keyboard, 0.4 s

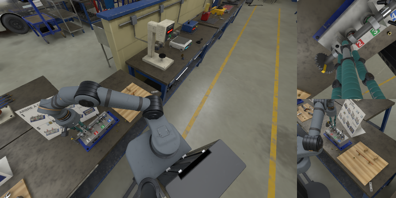R -463 698 240, -1 100 0, 61 1 79, 27. Base. Camera 848, 0 81 58, 100 0 0

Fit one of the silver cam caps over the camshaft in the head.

> a1 f11 x9
